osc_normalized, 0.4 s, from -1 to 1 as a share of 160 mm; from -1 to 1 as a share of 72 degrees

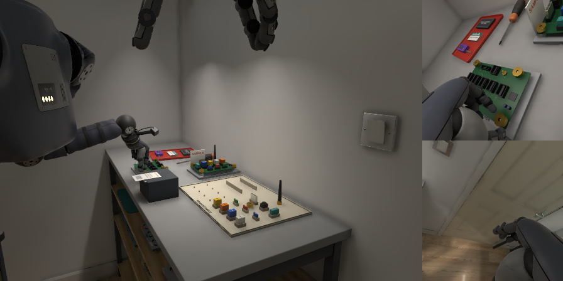R 399 -270 454, 0 0 -100, 100 0 0, 96, tips 15 -12 123, 21 106 124, 4 106 125, -13 107 122, -28 104 102. L 185 565 54, 1 -1 -100, -20 -98 0, 15, tips 15 -26 124, 15 -67 125, 7 -44 67, -10 -41 59, -22 -41 54. Base. Camera 390 -574 414, 6 97 -21, 100 -6 0

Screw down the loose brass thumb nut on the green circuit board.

[0.000, 0.000, 0.000, 0.000, 0.000, 0.000, -1.00, 0.000, 0.000, 0.000, 0.000, 0.000, 0.000, 0.000, 0.000, 0.000, 0.000, 0.000, 0.000, 0.000, 0.000, 0.000, -0.002, -0.001, -0.017, -0.004, 0.005, 0.555, 0.68, 0.000, 0.000, 0.000, 0.000, 0.000, 0.000, 0.000, 0.005, 0.014, 0.000, 0.004, 0.015, 0.003, 0.011, 0.021, 0.000, 0.000, 0.000]
